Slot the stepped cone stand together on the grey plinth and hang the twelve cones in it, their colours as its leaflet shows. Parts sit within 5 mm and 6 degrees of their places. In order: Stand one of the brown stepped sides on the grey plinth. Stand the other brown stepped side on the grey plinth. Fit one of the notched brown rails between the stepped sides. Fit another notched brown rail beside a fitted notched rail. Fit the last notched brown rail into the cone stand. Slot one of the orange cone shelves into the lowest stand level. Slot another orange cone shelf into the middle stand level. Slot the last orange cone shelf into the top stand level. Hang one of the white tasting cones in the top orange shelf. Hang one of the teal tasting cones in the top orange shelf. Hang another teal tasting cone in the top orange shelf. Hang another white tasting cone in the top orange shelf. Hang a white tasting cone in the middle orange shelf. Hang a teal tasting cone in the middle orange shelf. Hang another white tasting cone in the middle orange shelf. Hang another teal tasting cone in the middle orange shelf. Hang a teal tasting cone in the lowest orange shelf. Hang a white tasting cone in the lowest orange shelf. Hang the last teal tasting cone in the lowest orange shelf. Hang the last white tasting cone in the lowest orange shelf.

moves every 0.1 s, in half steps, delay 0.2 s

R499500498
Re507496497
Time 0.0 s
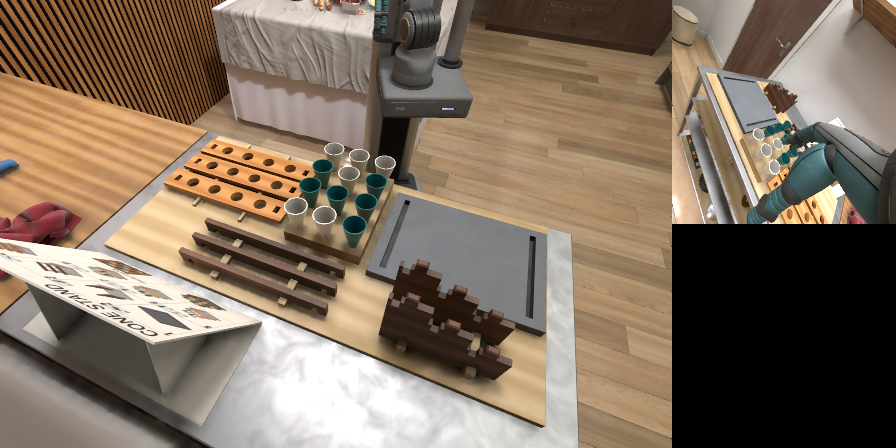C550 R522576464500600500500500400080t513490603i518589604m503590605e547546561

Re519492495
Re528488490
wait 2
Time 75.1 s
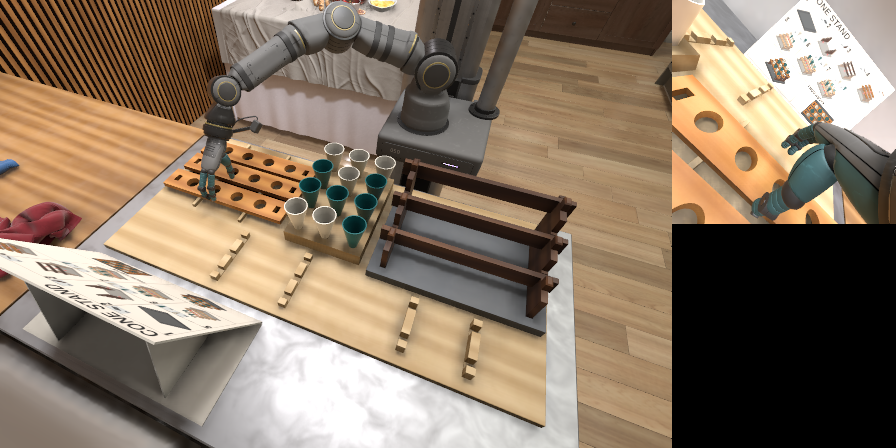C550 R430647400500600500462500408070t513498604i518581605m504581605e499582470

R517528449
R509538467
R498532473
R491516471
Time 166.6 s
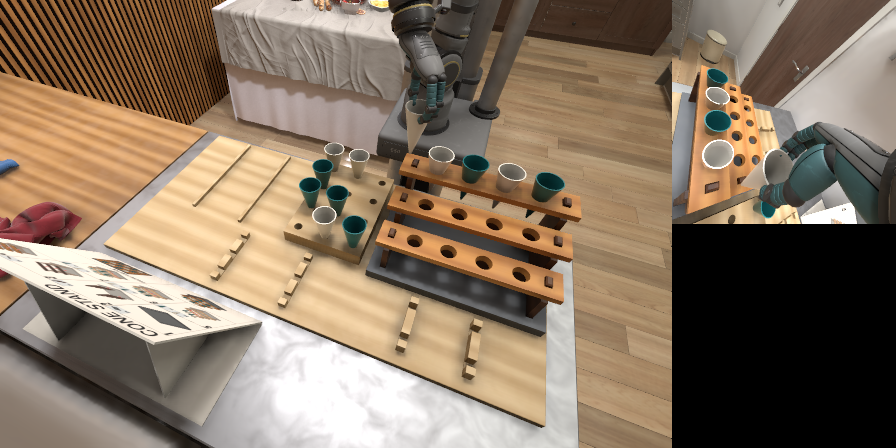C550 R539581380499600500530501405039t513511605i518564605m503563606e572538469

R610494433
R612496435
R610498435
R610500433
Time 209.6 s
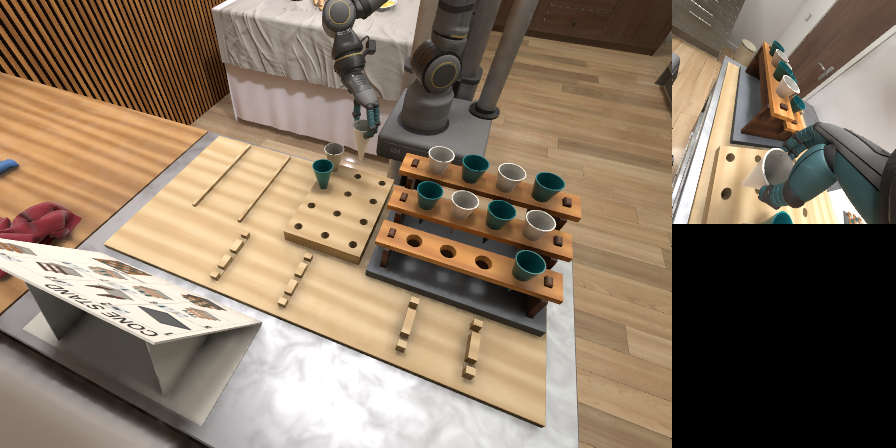C550 R515607413499600500547500412040t513511605i518564605m503564606e569538468

R565426412
R570444401
R574460395
R577472392
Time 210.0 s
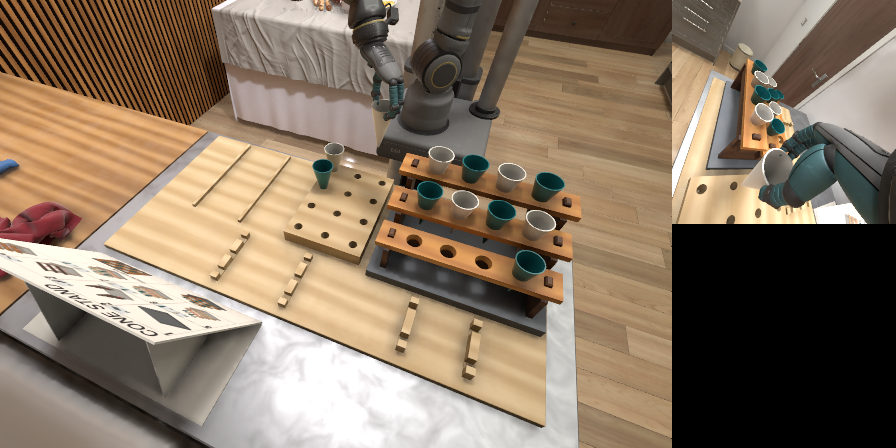C550 R525591400499600501547501412040t513511605i518564605m503563606e572538468

R579478392
R579480392
R578482390
R578484390
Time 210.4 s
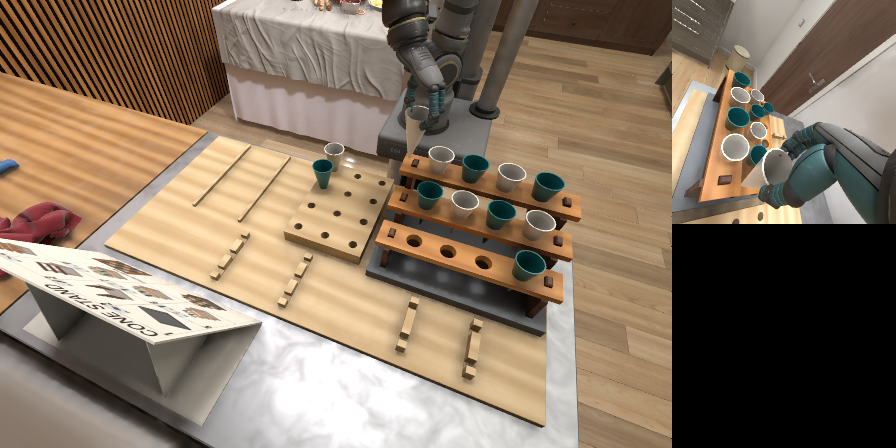C550 R539586381499600501547501412040t513511605i518564605m503563606e568537466

R580486389
R578498390
R577514392
R569544399
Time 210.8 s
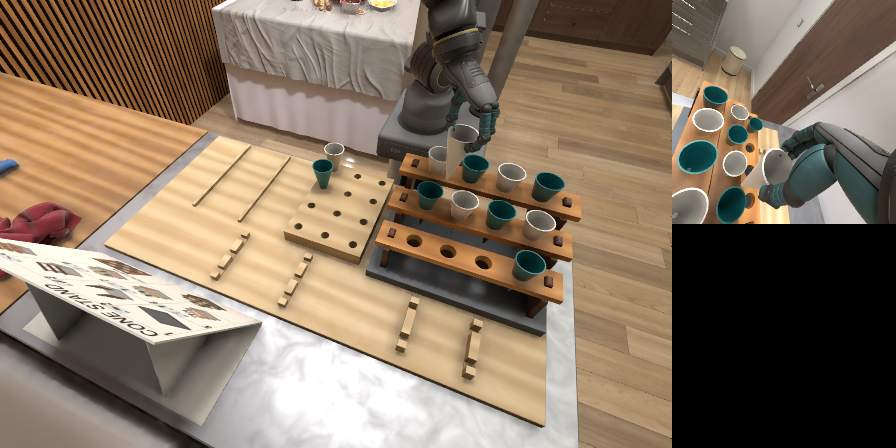C550 R553583362500600501547501412040t513511605i518564605m503563606e554538458

R561572411
R546600434
R530612455
R515604477
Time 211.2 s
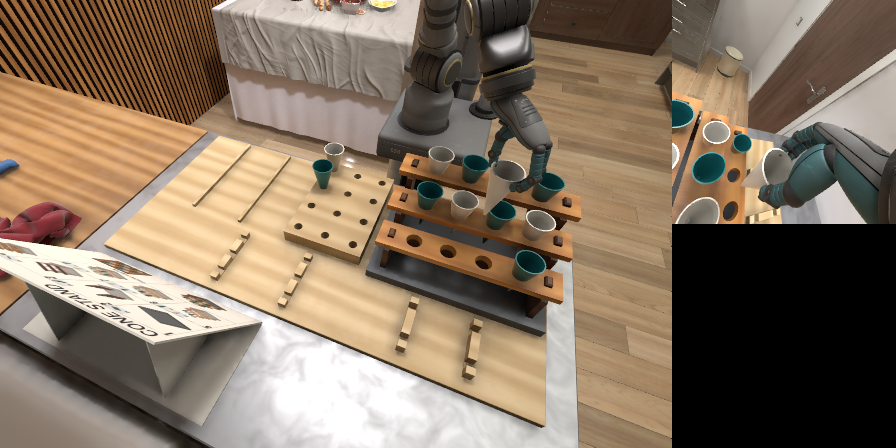C550 R565591345500600501547501412040t513511605i518564605m503563606e546544443

R505582490500500500500
R501548497
hold
R498504501
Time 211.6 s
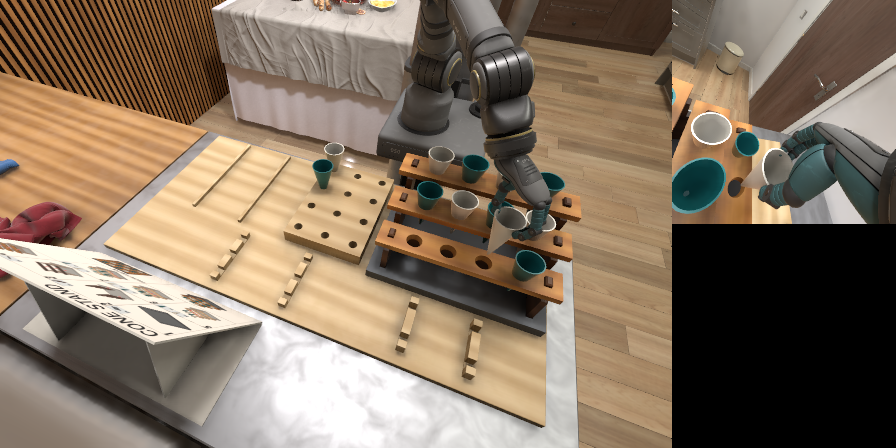C550 R568607341500600501547501412040t513511605i518564605m503563606e544547439

hold
hold
R497516499
R495534498498500501500e486510492
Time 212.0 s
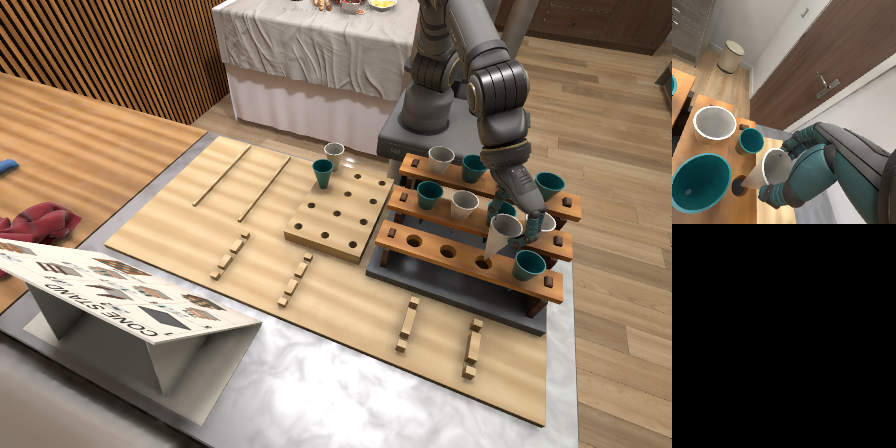C550 R568609341500600501547501412040t513511605i518564605m503563606e544547439

R495556498
R497566499
R500564500
R500554500
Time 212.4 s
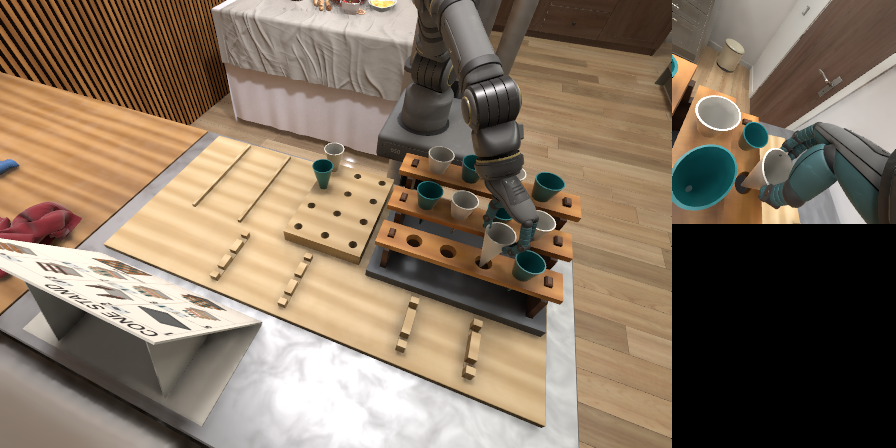C550 R568617340500600500547500412040t513511605i518564605m503563606e542549437

R498538501
R498526501
R498514501
hold
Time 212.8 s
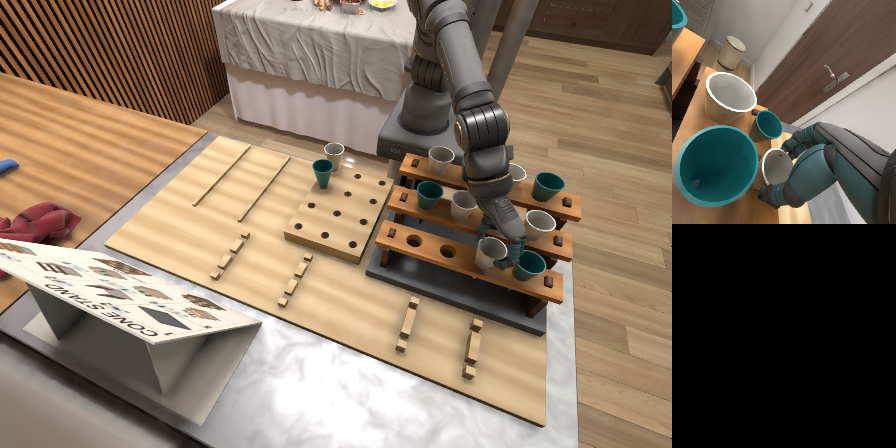C550 R568625340500600500547500412039t513511605i518564605m503563606e541551435

hold
hold
R498498501t501506500i499496500m500498500
R498496501t500499500i500500501m500500501
R498494501i500501500m500501500
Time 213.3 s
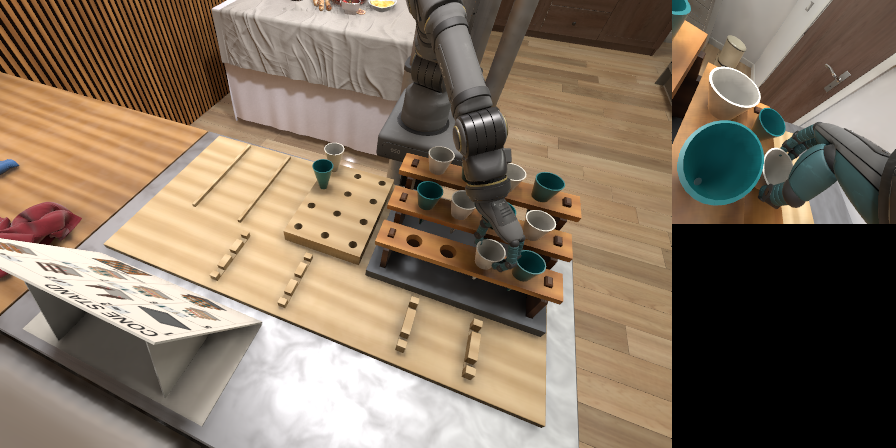C550 R568626340500600500547500412040t513511605i518564605m503563606e541551434

R498488501t500498500i500501500m500502500
R498468501t500498500i500502499m500502499
R493444505t500497500i500503500m500503500
R474426522500504500500t500493500i500508500m500510500
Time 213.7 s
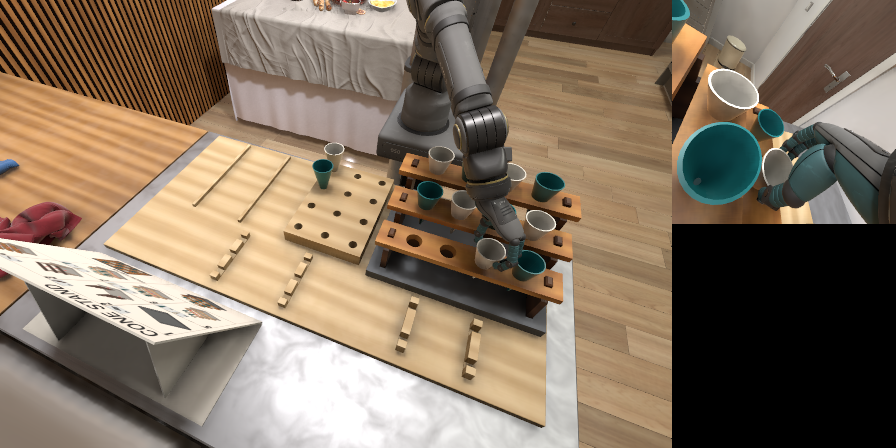C550 R568624340499600500547500412044t513508605i518566606m503565606e541551435

R448422543499508498500t500494500m500509500
R420444566500512500500t500497500
R404472581502512499500t500501500
R396496588502514499500
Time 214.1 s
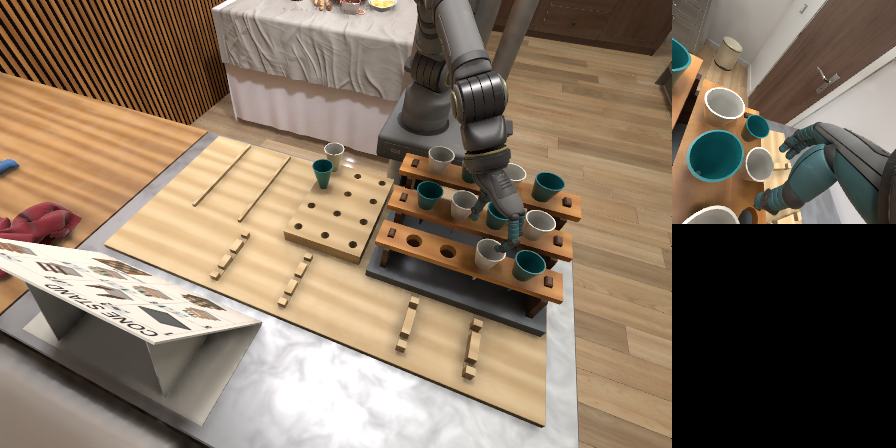C550 R561611347500600499543499410058t513503605i518573606m503574606e542545445

R392502589502514499500
R392504589500514500500
R392504589500514500500
R392506589502516499500
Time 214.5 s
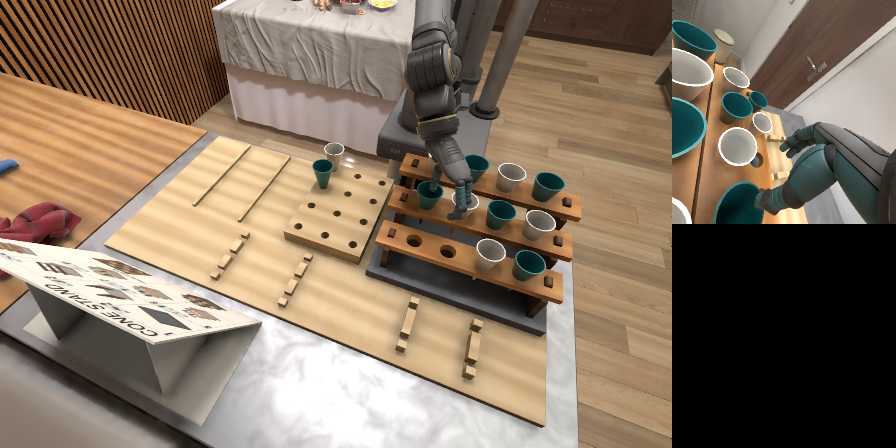C550 R545611360500600500536500407057t513504605i518574606m503575606e545541456

R392504589502516499500
R394504589502516499500
R394502589500514500500
R392502589501514502500
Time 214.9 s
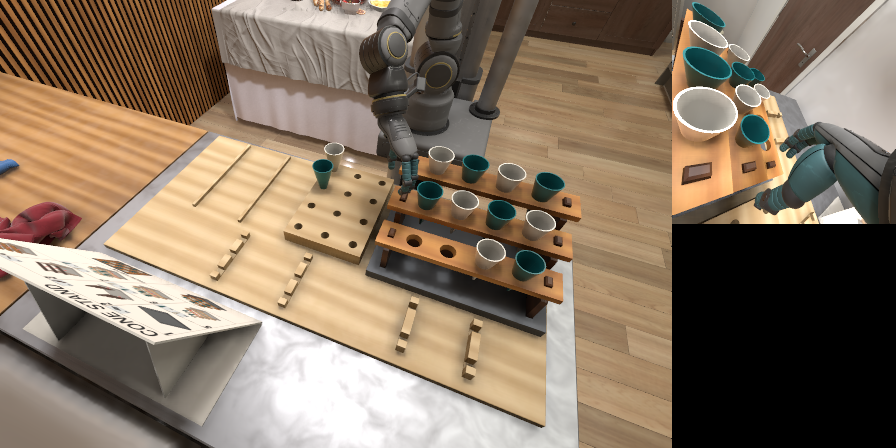C550 R526612376500600500528500404057t513504605i518574606m503575606e555538462

R392504589501514502500
R392506589503516501500
R395514586502516499500
R407538577502514499500
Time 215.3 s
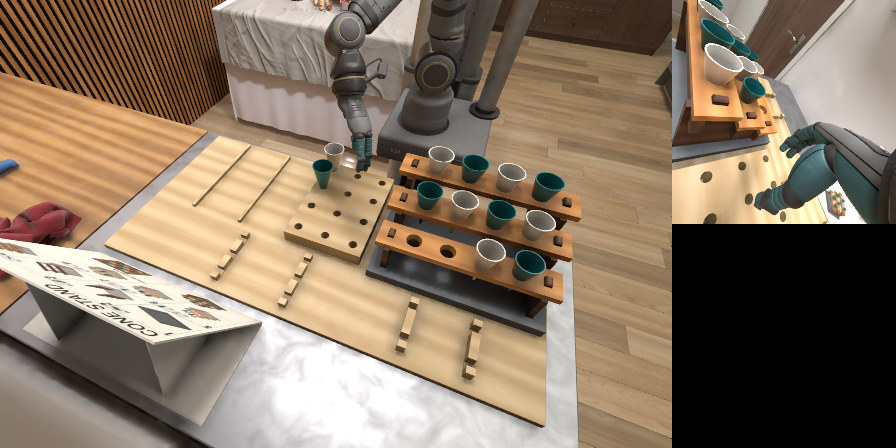C550 R505612394500600499518499402057t513504605i518574606m503575606e556538464

R423564563500510500500
R449574540e434514529
R474566521
R492542507501502502500
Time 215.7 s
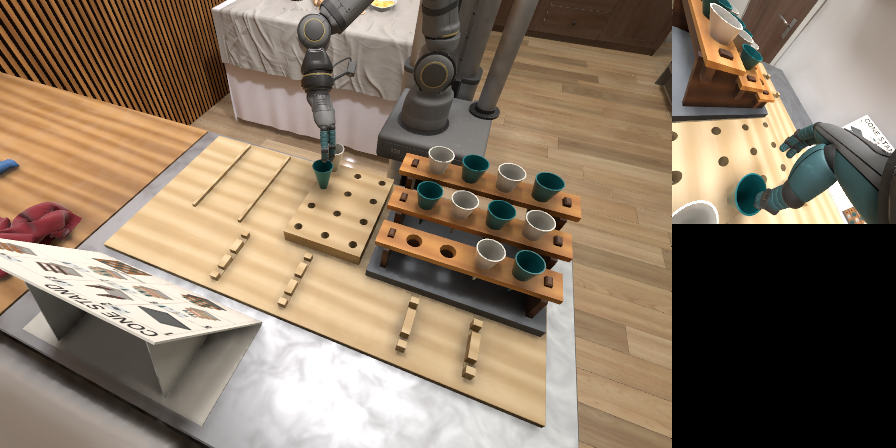C550 R491621406500600499511499401057t513504605i518574606m503575606e545539468

hold
hold
hold
R501514497
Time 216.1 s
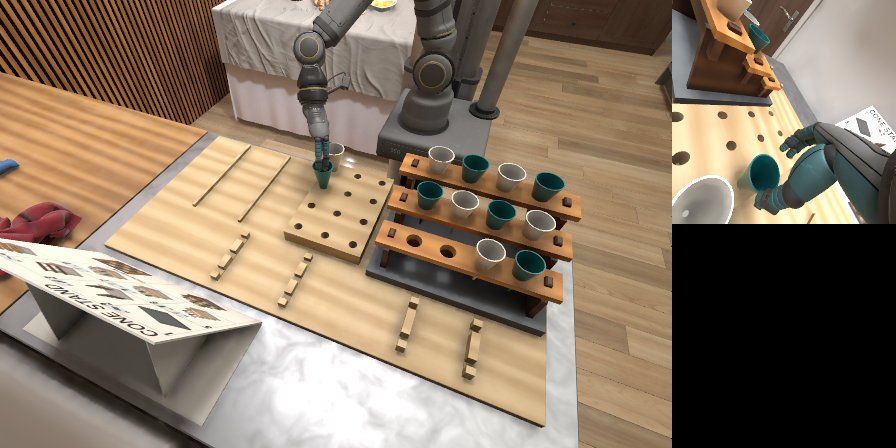C550 R490627407500600500510500401057t513504605i518574606m503575606e541540470

R506528498502500499500
R506538498
R504534499
R499524498
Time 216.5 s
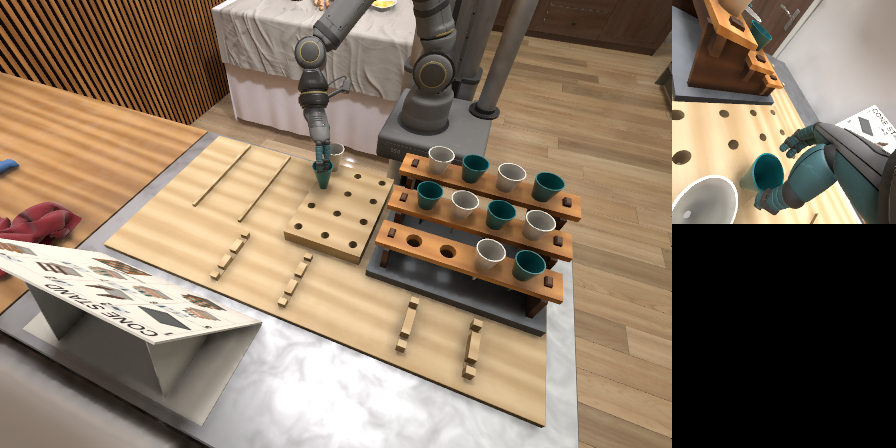C550 R491630407500600500510500401057t513504605i518574606m503575606e539541470

hold
hold
hold
R500500500t500501500i500498500m500497500
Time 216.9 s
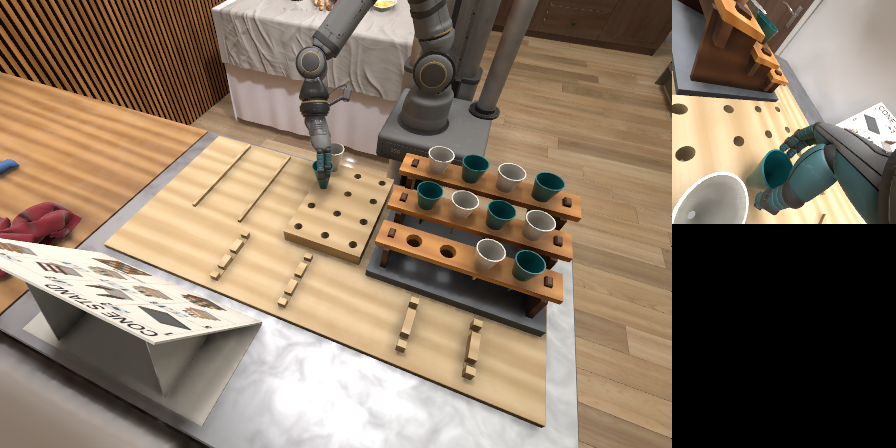C550 R491634407500600500510500401057t513504605i518574606m503575606e537542471

R500502500t500504500i500496500m500495500
hold
Rt499504500i500496500m500495500
Rt499504500i500495500m500495500
R499496498m500494500
R499474498t500503500i500495500m500494500
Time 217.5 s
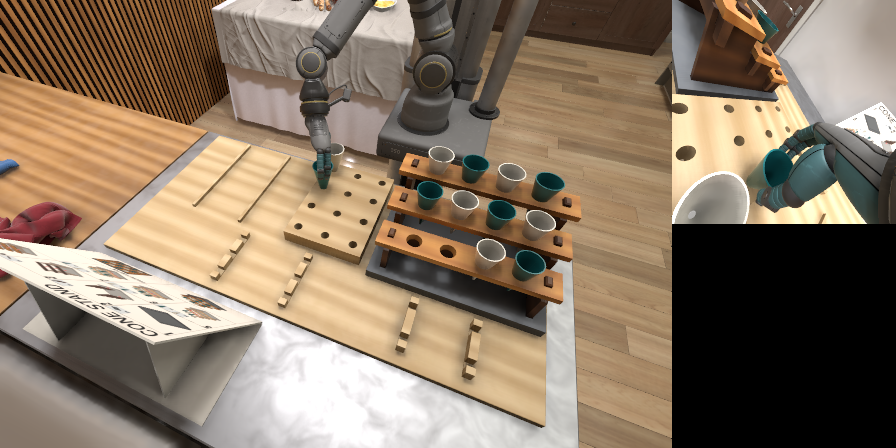C550 R491634407500600500510500401048t513508605i518569606m503569606e537542471

R499444498t500499500i500495500m500494500
R504410494i500497500m500500499
R512388487t500504500m500499499
R531384469t501511499i500497499m500498499
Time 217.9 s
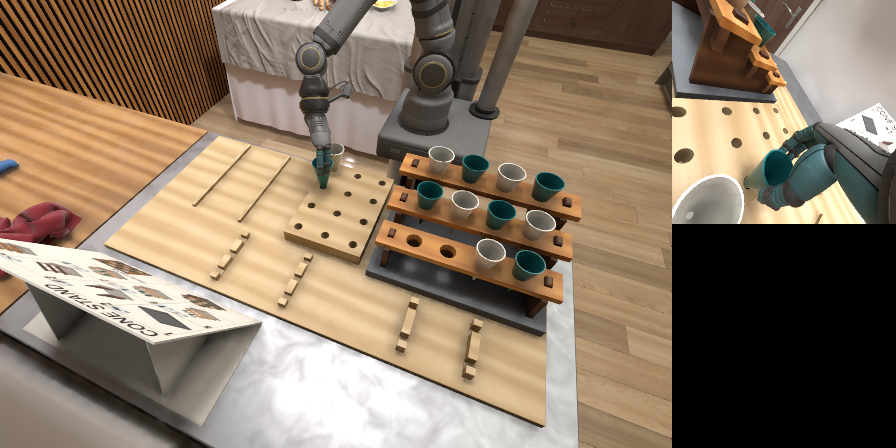C550 R491628407500600500510500401043t512508605i518564606m503563606e543540469

R550392451t501514499i500495499m500496499
R570416431t501512499
R583438420t500511499i499492499m500493499
R590456411
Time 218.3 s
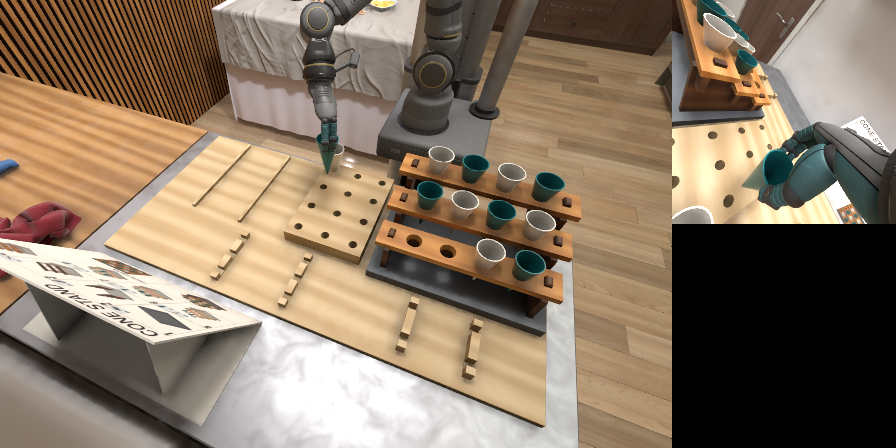C550 R497609401499600501510501401041t513511605i518564605m503564605e557538464

R594464409e547502483
R595468407e537502486
R595468407e526502488
R595468407e508502493
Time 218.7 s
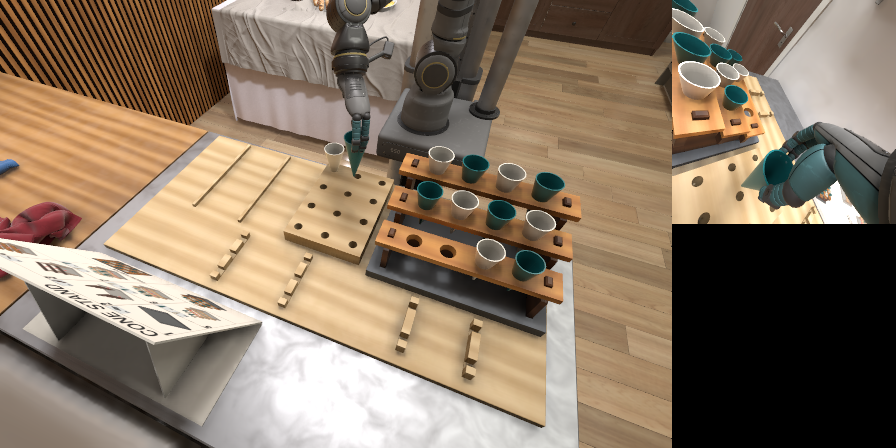C550 R513600385500600501510501401040t513510605i517563605m503563606e566538461

R592470410e490500495
R583474420e462498501
R570474431e419498513
R562476438497500499500e393504512
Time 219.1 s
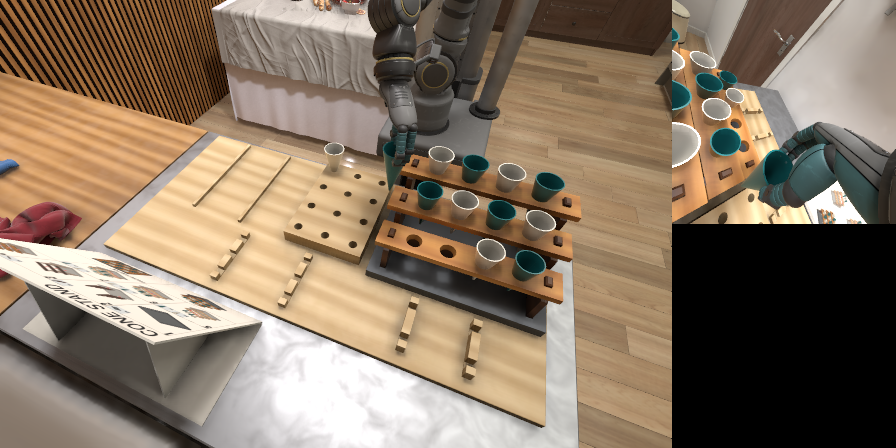C550 R530595369499600501510501401040t513510605i517563605m503563606e565538460

R566486431
R577506420
R575544421
R565578435
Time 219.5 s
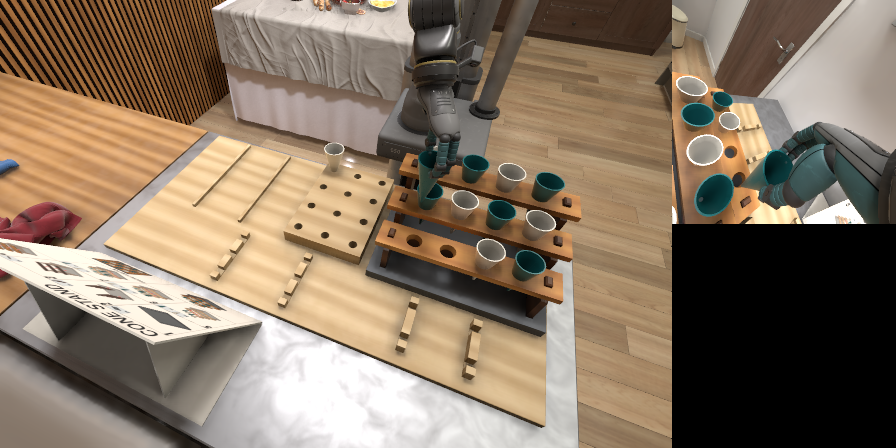C550 R542591358500600500510500401040t513510605i517563605m503563606e548540459

R541588461
R521578482
R505550496
R500524500
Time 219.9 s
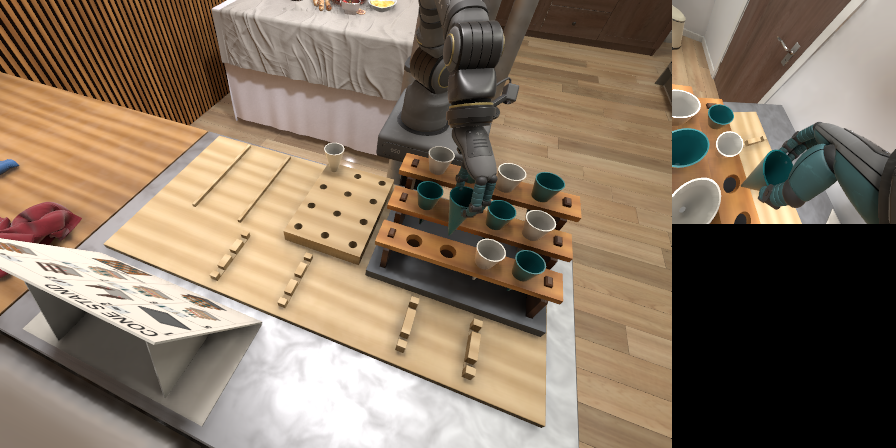C550 R552604347500600501510501401040t513510605i517563605m503563606e543543449

hold
Rt499512499i500493499
hold
R498500501
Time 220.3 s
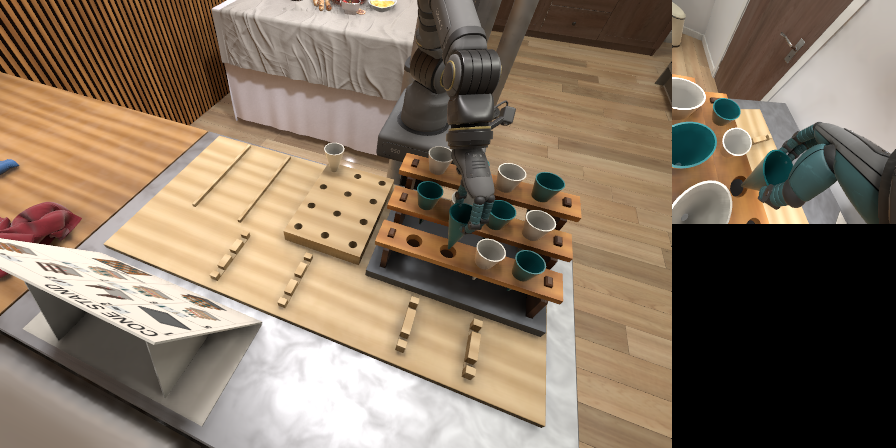C550 R553608347500600500510500401040t513510605i517563605m503563606e542544449

R498514501
R497532499
R497554499
R499566498
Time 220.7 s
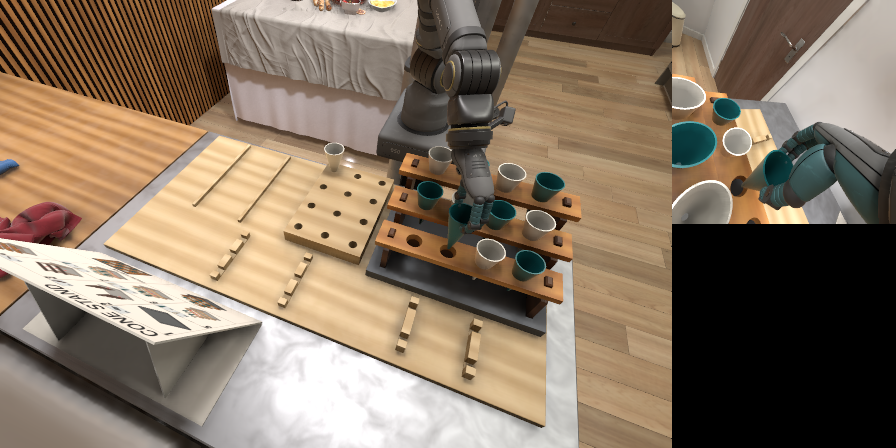C550 R553610347500600500510500401040t512510605i518563605m503563606e542544448

R500566500
R500556500
R498542501
R498528501
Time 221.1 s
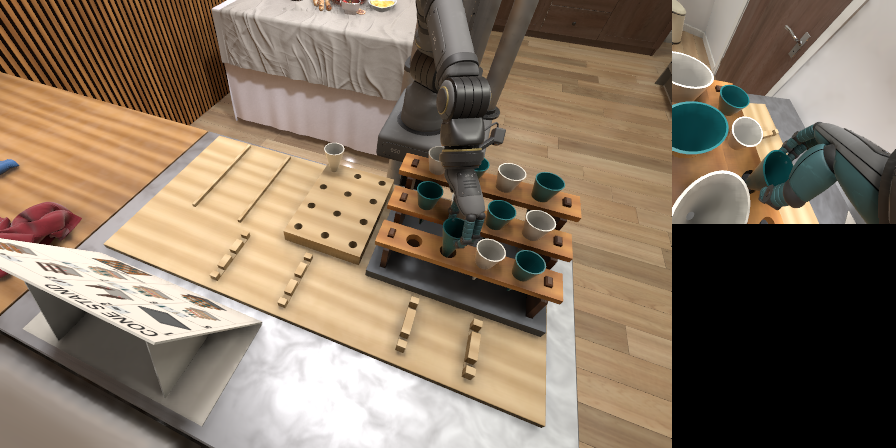C550 R553621347500600500510500401040t512510605i518563605m503563606e541546445

R498516501
hold
R498502501
hold
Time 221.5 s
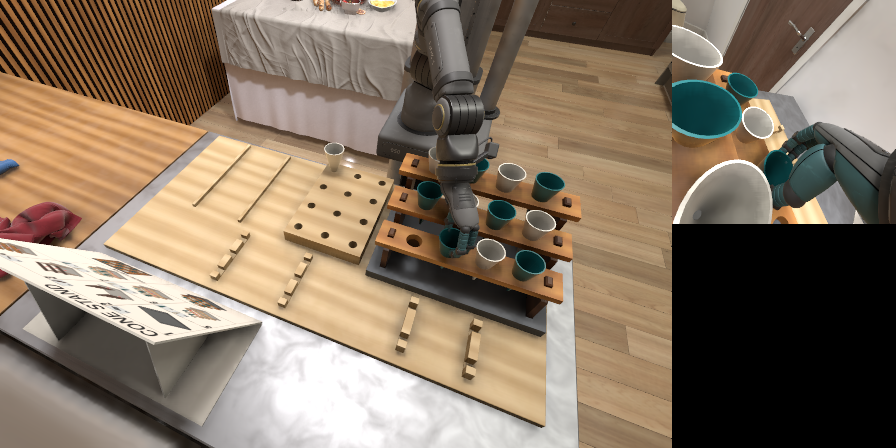C550 R553626347500600500510500401040t512510605i518563605m503563606e540546443

hold
hold
hold
hold
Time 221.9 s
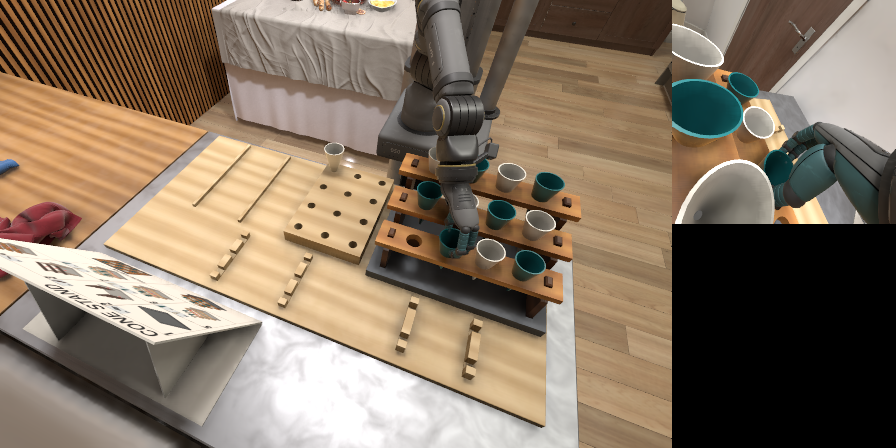C550 R553626347500600500510500401040t512510605i518563605m503563606e540546443

R498498501t501507499i500496499m500497499
Rt500501500i500499500m500499500
R498496501t500499500i500501500m500501500
R498490501t500499500i500502500m500502500
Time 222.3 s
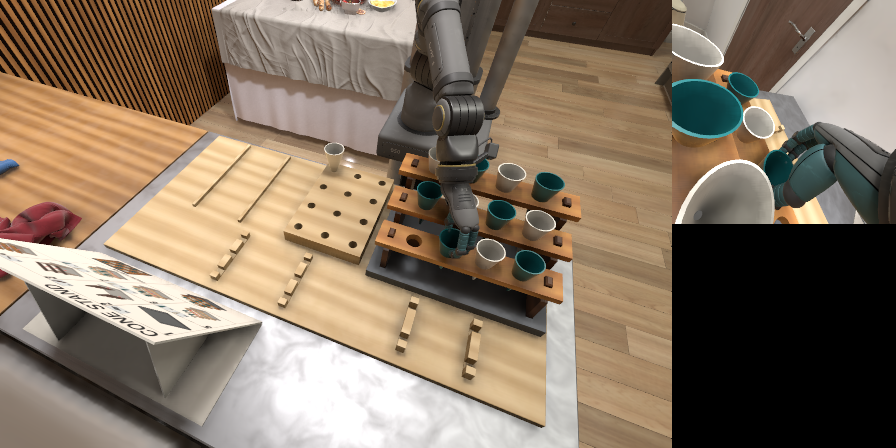C550 R553626347500600500510500401040t512510605i518563605m503563606e540546444

R498470501t500498500i500502500m500502500
R496446501t500498500i500502500m500502500
R488420513t500493500i500508500m500509500
R475408531i500508500
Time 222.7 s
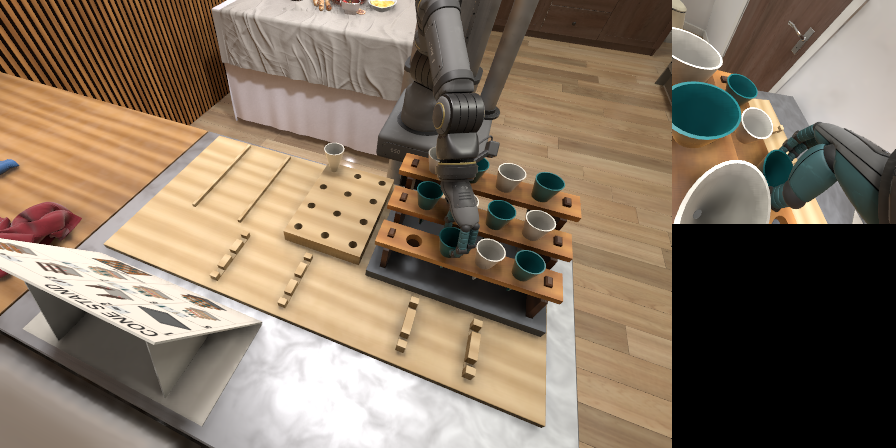C550 R553623347500600500510500401045t512508605i518566605m503565606e541545445

R455422557t501496500e517472575
R440450580t501500500m501503499e531472582
R435486588t501502500e538476578
R438510585e523484568
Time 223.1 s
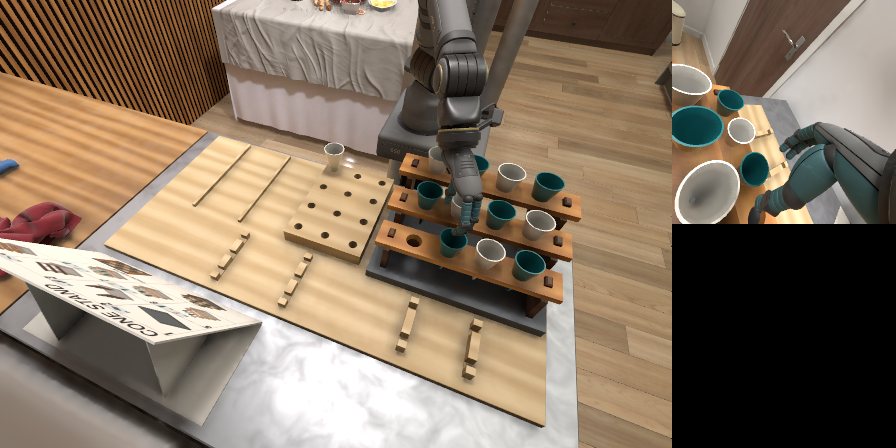C550 R548608353500600500510500401059t512502605i518574605m503574606e544541457

R437524583e491496567
R431524590t500501500
R426522598
R424522601
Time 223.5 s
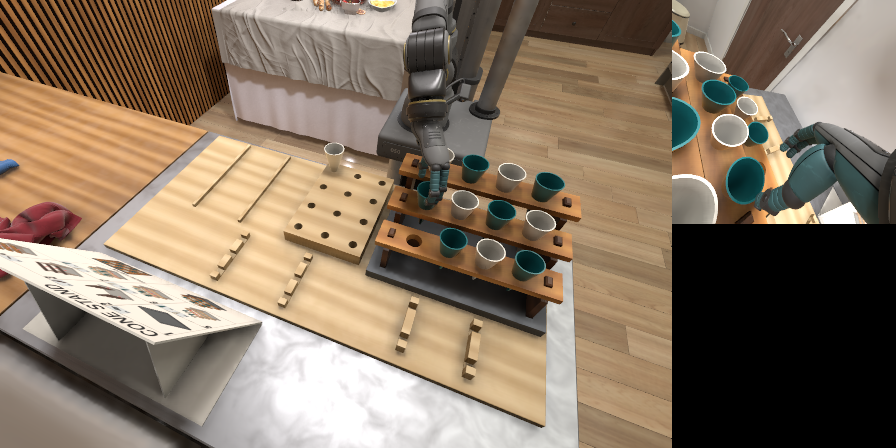C550 R537610368500600500510500401058t513504605i518574605m504574605e545539469

R423524601
R424526601
R424528601
R424526601e491534580
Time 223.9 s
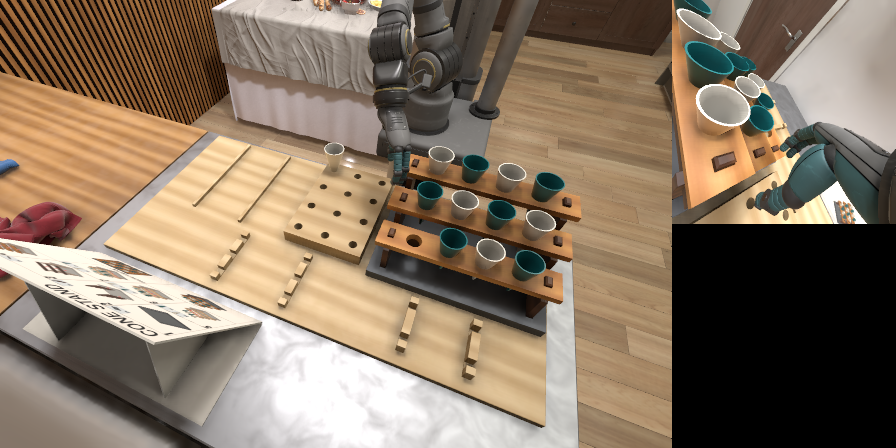C550 R524614386500600499510499401057t513504605i518574605m504575605e538544486

R424526599e498534573
R424526599e502536570
R426528598e502538563
R428526598e503538559
